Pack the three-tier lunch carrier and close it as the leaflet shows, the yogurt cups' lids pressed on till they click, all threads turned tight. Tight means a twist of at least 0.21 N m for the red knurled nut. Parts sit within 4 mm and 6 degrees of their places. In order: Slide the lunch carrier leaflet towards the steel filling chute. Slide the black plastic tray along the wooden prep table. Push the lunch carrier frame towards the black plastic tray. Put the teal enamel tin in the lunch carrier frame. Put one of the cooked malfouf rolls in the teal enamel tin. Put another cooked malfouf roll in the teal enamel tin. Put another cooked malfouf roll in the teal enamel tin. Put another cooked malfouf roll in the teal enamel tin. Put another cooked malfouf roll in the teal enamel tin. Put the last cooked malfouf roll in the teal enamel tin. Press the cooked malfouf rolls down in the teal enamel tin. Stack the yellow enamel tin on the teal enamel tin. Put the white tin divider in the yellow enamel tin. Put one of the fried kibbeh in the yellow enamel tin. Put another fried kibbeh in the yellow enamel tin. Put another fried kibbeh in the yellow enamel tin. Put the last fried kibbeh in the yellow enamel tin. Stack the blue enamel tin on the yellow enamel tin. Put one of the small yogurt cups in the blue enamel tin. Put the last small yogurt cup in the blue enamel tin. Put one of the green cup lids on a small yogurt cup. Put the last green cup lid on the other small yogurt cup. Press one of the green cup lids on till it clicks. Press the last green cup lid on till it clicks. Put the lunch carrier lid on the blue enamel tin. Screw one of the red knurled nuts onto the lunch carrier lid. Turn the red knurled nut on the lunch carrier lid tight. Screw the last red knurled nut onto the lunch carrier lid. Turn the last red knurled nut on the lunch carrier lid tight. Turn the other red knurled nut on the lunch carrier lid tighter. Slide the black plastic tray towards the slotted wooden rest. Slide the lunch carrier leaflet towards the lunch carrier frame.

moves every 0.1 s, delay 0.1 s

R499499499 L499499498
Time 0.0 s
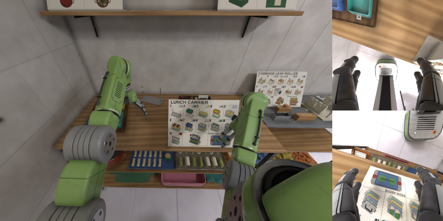C540 R593638353500600500405500468126t518426647i518574647m482574647r482426647e561603288 L456610373500600500595500532126t518574647i518426647m482426647r482574647e454569299

R498497500501499499500t500506500i500494500m500494500r500506500 L498499498500497500500
R497495503503496497500t500512500i500489500m500489500r500511500 L497499497501494500500
R494490508506491493500t500511500i500489500m500489500r500511500 L494499496501487500500
R491486513509487489500t500509499i500489499m500489499r500511499 L491498495502479500500
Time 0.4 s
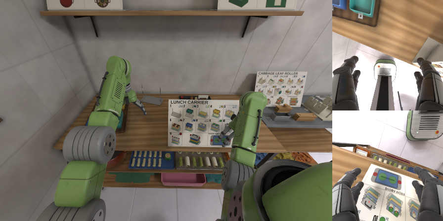C540 R592637354503600503407504464115t518435647i518565647m482565647r482435647e560604288 L456610372500600501592500538126t518574647i518426647m482426647r482574647e453570298

R488481517510483486500t500506500i500489500m500489500r500511500 L489497495502473500500
R486479520511480482500t500505500i500489500m500489500r500511500 L488497495502470499500
R483480520510478480500t500506500i500488500m500488500r500512500 L488497495502469499500
R479483517508478479500t500507500i500489500m500489500r500511500 L488497494502470499500
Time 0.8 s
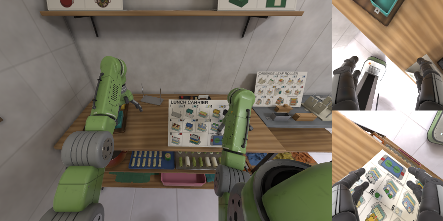C540 R588629363523595521424531444094t518443647i518553647m482553647r482447647e555609287 L451609371500600504569498572126t518574647i518426647m482426647r482574647e451573297

R473486513506478478500t500508500i500489500m500489500r500511500 L488497494502470499500e495501494
R467490507503478477500t500508500i500488500m500488500r500512500 L488498494502469499500
R462495501500479476500t500508500i500488500m500488500r500512500e489507492 L488497495503469499500e495502496
R458499497497480476500t500509500i500488500m500488500r500512500e489505491 L487496495503470498500e494501495
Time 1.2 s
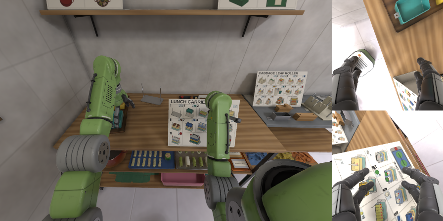C540 R576623369543582538461555426070t518453647i518539647m482539647r482461647e547615283 L446607370499600507529494595126t518574647i518426647m482426647r482574647e449575295

R457505492494480475500t500509500i500489500m500489500r500511500 L488497494502470498500
R457509488492481474500t500511500i500495500m500495500r500505500 L488498495502469498500e495503496
R459513485489483474500t500512500i500495500m500495500r500505500 L488497495503469497500e494502496
R461516482486485474500t500508500i500499500m500499500r500501500e491507486 L488497495503470497500e494501495
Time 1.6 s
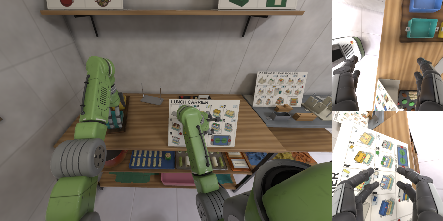C540 R558625366560567545505553415048t518465647i518528647m482528647r482472647e540620274 L441607369498599510483490598126t518574647i518426647m482426647r482574647e447577292

R462520480484487473500t500509498i500483495m500483495r500517495e495509496 L489497495503470497500e495502496
R463521480483488473500t500502500i500499500m500499500r500501500e494506498 L488498495502470497500e495503497
R463520481482489474500t500507499i500492498m500492498r500508498e495502499 L488497495502470496500e494502497
R463520480481490474500t500501501i500507502m500507502r500493502 L488497495503469496500
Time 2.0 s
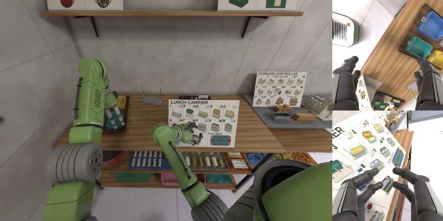C540 R542634358574550544539522410031t518473646i518520645m482520645r482480645e537623268 L436606367498599513441488580126t518574647i518426647m482426647r482574647e445578290

R466518481482492476500 L489498495503470496500
R471516484484494480500 L490497495503472496500
R479512488488496485500t500499500 L492498496502478497500
R487508491492498490500 L495498497501486498500
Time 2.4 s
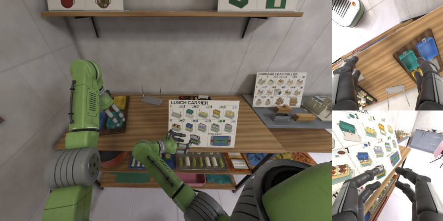C540 R529641351584534543550484415035t518475647i518525647m482525647r482475647e532622269 L431605366498598517412490547126t518574647i518426647m482426647r482574647e443582289

R494504495495499495500 L498499498500492499500
hold
hold
hold
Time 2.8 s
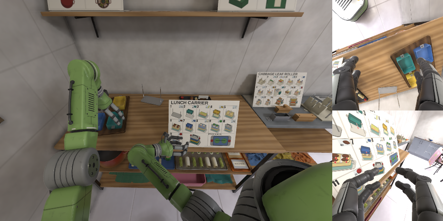C540 R526643349585530542550475417035t518474647i518526647m482526647r482474647e529621270 L430605366497598517408491537126t518574647i518426647m482426647r482574647e442583289

hold
L500499498
R500499498 L500498497
hold
hold
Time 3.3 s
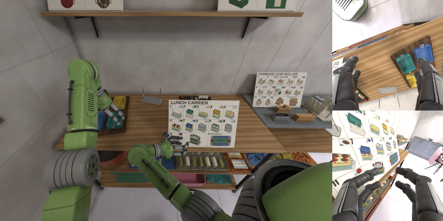C540 R526643349585531542550475417036t518474647i518526647m482526647r482474647e529621270 L430605365497598517408491538126t518574647i518426647m482426647r482574647e442582288

hold
R501499499 L501499499
R501495499e499496501 L501496499e499497501
R500489499e499490501 L501489499e499491501
R500483499e498484502 L500482498e499484501
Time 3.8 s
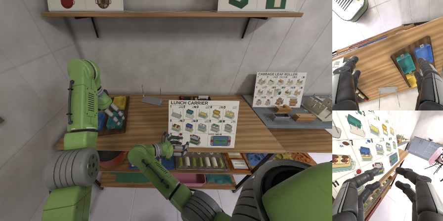C540 R526642349585531542550475417036t518474647i518526647m482526647r482474647e529622270 L430605365497599517408491538126t518574647i518426647m482426647r482574647e442583288

R500477499e499480501 L500477498e499479501
R501473498e499477501 L500472498e499474501
R501474498e499476501 L501473499e499474501
R500477499e499478502 L501477499e499478501
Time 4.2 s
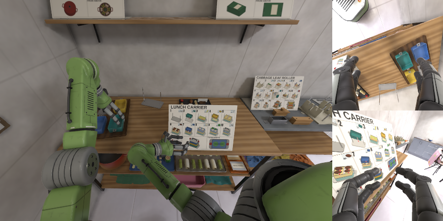C540 R526641349585531542550475417036t518474647i518526647m482526647r482474647e529622270 L430603365497598517408491538126t518574647i518426647m482426647r482574647e442582288

R500479499e498480502 L500479499e499481501
R500479499e499480502 L500479499e499481501
R501479499e499480501 L500479499e499480501
R501480499e499480501 L501480498e499481501
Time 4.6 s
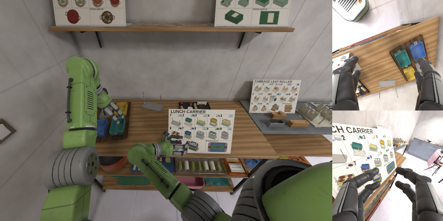C540 R526641349585531542550475417036t518474647i518526647m482526647r482474647e529622270 L430603365497599517408491538126t518574647i518426647m482426647r482574647e442582289

R500480499e499480502 L501480498e499481501
R500480499e498480502 L501480498e499481501
R500479499e499480501 L500479499e499480501
R501479499e499480501 L500479499e499480501
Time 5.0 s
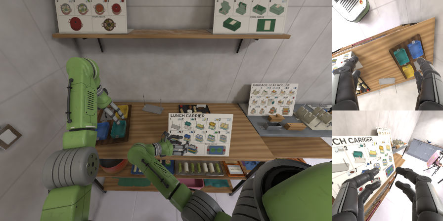C540 R526641349585531542550475417036t518474647i518526647m482526647r482474647e529622270 L430603365497599517408491538126t518574647i518426647m482426647r482574647e442582288

R501482499e499481501 L500481498e499482501
R500487498e499484501 L501487498e500487500
R500494498e499491501 Le500494501
Re499497502 L500498499
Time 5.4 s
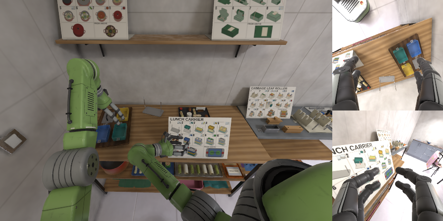C540 R526642349585531542550475417036t518474647i518526647m482526647r482474647e529621270 L430605365497598517408491538126t518574647i518426647m482426647r482574647e442582288

L500499499
hold
hold
hold
B504503498
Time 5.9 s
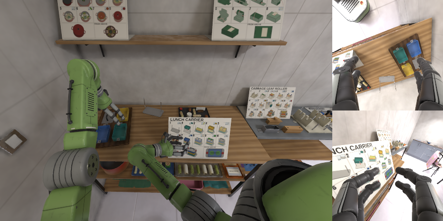C540 R526642349585531542550475417036t518474647i518526647m482526647r482474647e529620270 L430605365497599517408491538126t518574647i518426647m482426647r482574647e442582288

B512508494
B522515490
L496502502500500499500 B531521487
B538526483
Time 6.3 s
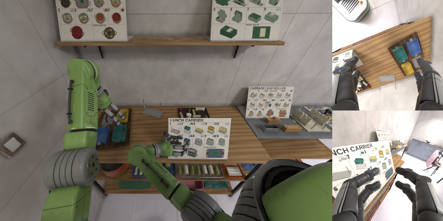C540 R525642350585531542550476417036t518474647i518526647m482526647r482474647e527621272 L430604366497598517408490538126t518574647i518426647m482426647r482574647e439582291

B543529480
B547532479
B550533478
B550533477
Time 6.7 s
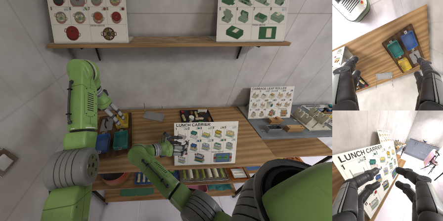C540 R526642349585531542550475417036t518474647i518526647m482526647r482474647e527621272 L430605365498599517408491538126t518574647i518426647m482426647r482574647e440582291

B548532478
B544530480
B539526482
B532521485
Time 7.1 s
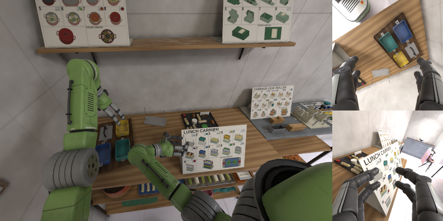C540 R526642349585531542550475417036t518474647i518526647m482526647r482474647e529620270 L431605365498599517408491538126t518574647i518426647m482426647r482574647e441582289

B524516489
B514510494
hold
hold
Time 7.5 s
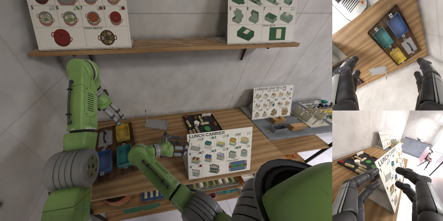C540 R527642348585531542550475417036t518474647i518526647m482526647r482474647e531620268 L431605364498599517408492538126t518574647i518426647m482426647r482574647e444582286

hold
hold
hold
hold
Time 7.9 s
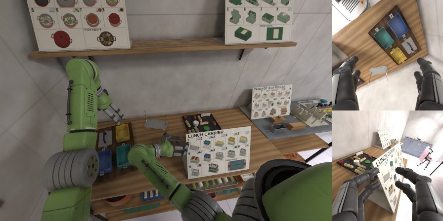C540 R526642349585531542550476417036t518474647i518526647m482526647r482474647e528621271 L430604365497598517408491538126t518574647i518426647m482426647r482574647e441582289

hold
hold
hold
hold
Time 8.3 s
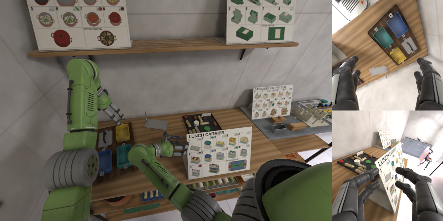C540 R526642349585531542550475417036t518474647i518526647m482526647r482474647e530620269 L431605365498599517408491538126t518574647i518426647m482426647r482574647e442582288

hold
hold
hold
hold
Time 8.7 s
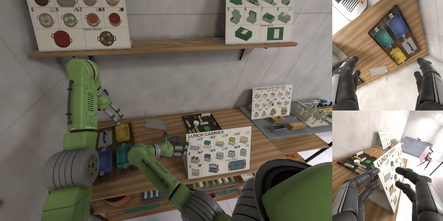C540 R526642349585531542550475417036t518474647i518526647m482526647r482474647e529621270 L430605365498598517408491538126t518574647i518426647m482426647r482574647e442582289

hold
R500505498499501500500
R499512498497502500500
R498524499494504499500
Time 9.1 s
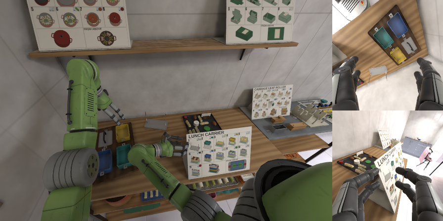C540 R526643349586531541549475417036t518474647i518526647m482526647r482474647e529621270 L430605365498598517408491538126t518574647i518426647m482426647r482574647e442582288

R496535500492506499500
R495541501491507499500
R495539501491506499500
R497529499493505499500
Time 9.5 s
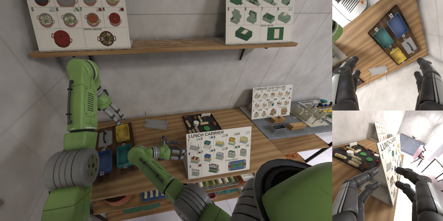C540 R524657349589533530542465416036t518474647i518526647m482526647r482474647e523622277 L430605365498598517408491538126t518574647i518426647m482426647r482574647e442582288

R498517498496503500500
R500507498498501501500
hold
R501499498 L501499498
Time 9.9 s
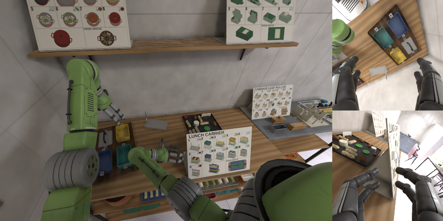C540 R524666349591534523536458417036t518474647i518526647m482526647r482474647e519623281 L431605365498598517408491538126t518574647i518426647m482426647r482574647e442582288

hold
hold
hold
R506501501
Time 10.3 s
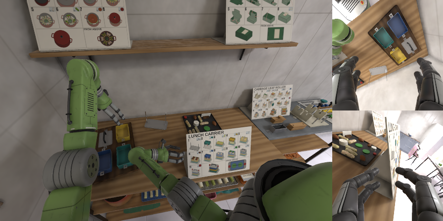C540 R523666349591534523537458417036t518474647i518526647m482526647r482474647e519623282 L430605365498598517408491538126t518574647i518426647m482426647r482574647e442582288

R514503502
R525505503
R532506504499500500500
R533504504
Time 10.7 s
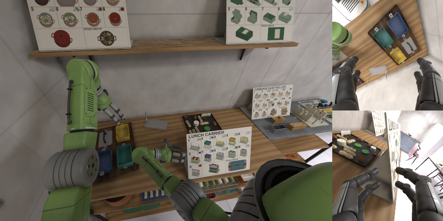C540 R531668350591535523537458417036t518474647i518526647m482526647r482474647e525627279 L431605365498598517408491538126t518574647i518426647m482426647r482574647e442582288

R528501503
R522500502
R516499501
R508499500
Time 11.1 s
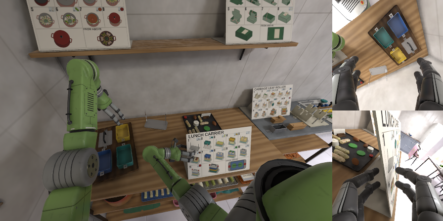C540 R542669352591535523537457418036t518474647i518526647m482526647r482474647e530629277 L430605365498598517408491538126t518574647i518426647m482426647r482574647e442582288

hold
hold
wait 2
Rt500505500i500495500m500495500r500505500
hold
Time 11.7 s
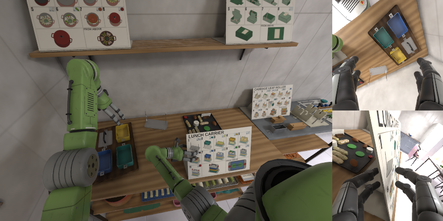C540 R543669352591535523537457418036t518474647i518526647m482526647r482474647e530629277 L430605365498598517408491538126t518574647i518426647m482426647r482574647e442582288

Rt500505500i500495500m500495500r500505500
Rt500505500i500495500m500495500r500505500
Rt500505500i500495500m500495500r500505500
Rt500505500i500495500m500495500r500505500
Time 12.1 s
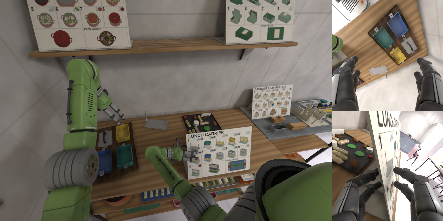C540 R543669352591535523537457418024t518480646i518520647m482520647r482480647e530629277 L430605365498598517408491538126t518574647i518426647m482426647r482574647e442582288

Rt500505500i500495500m500495500r500505500
Rt500505500i500495500m500495500r500505500
Rt500505500i500495500m500495500r500505500
Rt500505500i500495500m500495500r500505500
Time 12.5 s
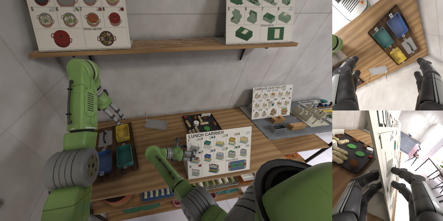C540 R543669352591535523537457418011t518487646i518514647m482514647r482486647e530629277 L430605365498598517408491538126t518574647i518426647m482426647r482574647e442582288

Rt500505500i500500499m500500499r500505500
Rt500505500i500501500m500501500r500505500
Rt500505500r500505500
Rt500500499i500498499m500498499r500502499
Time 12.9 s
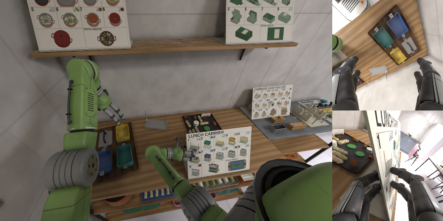C540 R543669352591535523537457418004t518493647i518514647m482513647r482492647e530629277 L430605365498598517408491538126t518574647i518426647m482426647r482574647e442582288

R503499499t500504497i500489496m500489496r500508496
R506499500t500511493i500478490m500479490r500518489
R508500500t500519489i500470483m500471483r500527482
R509500500t500519489r500528482
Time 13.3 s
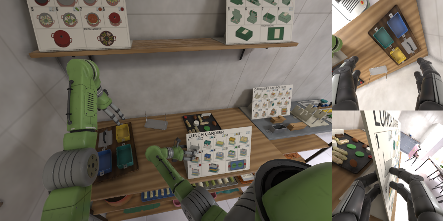C540 R544669353591535523537457418000t518495645i518510645m482510645r482495645e531629276 L430605365498598517408491538126t518574647i518426647m482426647r482574647e442582288

R508500500i500474485m500474485r500527483
Rm500474486
hold
hold
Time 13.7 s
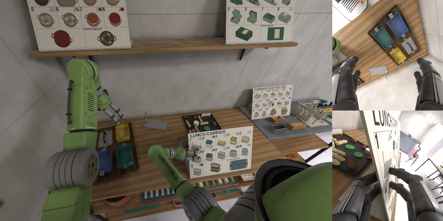C540 R547669353591534523537457417000t518496645i518509645m482509644r482495645e532630276 L430605365498598517408491538126t518574647i518426647m482426647r482574647e442582288

R504500499
R509500500
R516500501
R523500502
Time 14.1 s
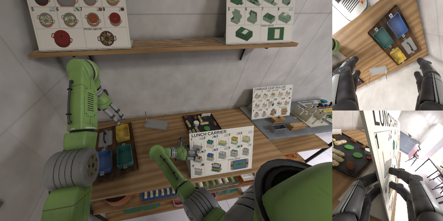C540 R550669353591534523537457417000t518496645i518509645m482509645r482495645e533630275 L430605365498598517408491538126t518574647i518426647m482426647r482574647e442582288

R530500504
R535500505
R537500504
R537500504
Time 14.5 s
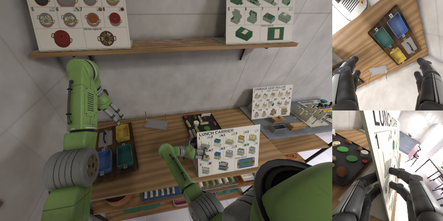C540 R563669355591534522537457417000t518496645i518509645m482509645r482496645e537632273 L430605365498598517408491538126t518574647i518426647m482426647r482574647e442582288

R537500504
R537500505
R536500505
R535500504
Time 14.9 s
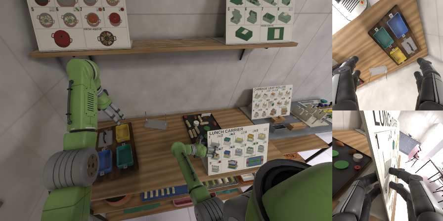C540 R579669358591534522537457417000t518496645i518509645m482509645r482496645e541633270 L430605365498598517408491538126t518574647i518426647m482426647r482574647e442582288

R531500503
R526500502
R518500501
R511500501
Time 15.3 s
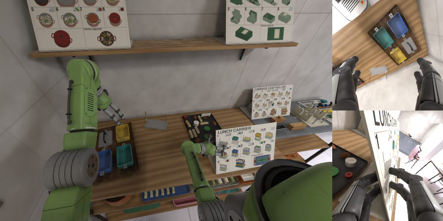C540 R591669359591534522537457417000t518496645i518509645m482509645r482496645e543634269 L430605365498598517408491538126t518574647i518426647m482426647r482574647e442582288

R505500500
hold
hold
R504500499
R508500500
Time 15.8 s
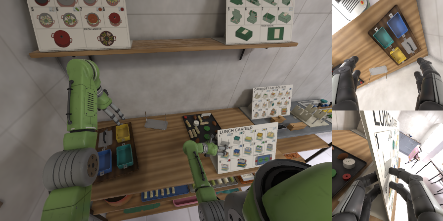C540 R593669360591534523537457417000t518496645i518509645m482509645r482496645e544634269 L430605365498598517408491538126t518574647i518426647m482426647r482574647e442582288

R515500501
R522500502
R529500503
R534500504
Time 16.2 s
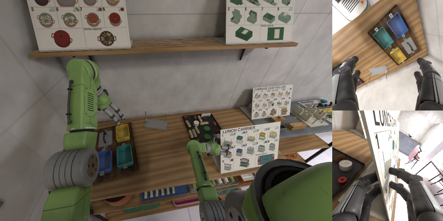C540 R599669360591534523537457418000t518496645i518509645m482509645r482496645e545635270 L430605365498598517408491538126t518574647i518426647m482426647r482574647e442582288

R536500505
R537500504
R537500504
R536500504
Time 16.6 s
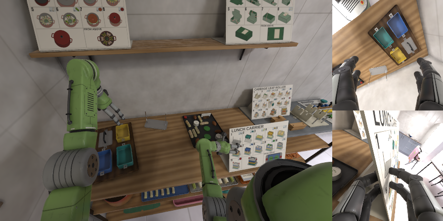C540 R616669363591534523537457417000t518496645i518509645m482509645r482496645e548635274 L430605365498598517408491538126t518574647i518426647m482426647r482574647e442582288

R536500504t500519489i500474486m500474486
R536500503
R536500504
R535500504
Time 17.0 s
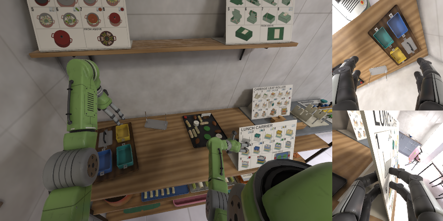C540 R630669365591534523536457417000t518496645i518509645m482509645r482496645e551635277 L430605365498598517408491538126t518574647i518426647m482426647r482574647e442582288

R530500503
R524500502
R517500501
R511500500
